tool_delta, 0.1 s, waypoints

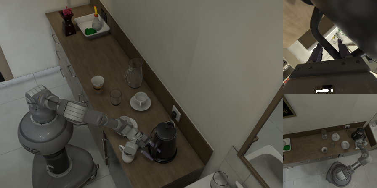R 153 1381 748, 76 36 -54, 64 -56 53, 51. Camera 1530, 4 76 65, 100 -6 0

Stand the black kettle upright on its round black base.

R508495502498501505494
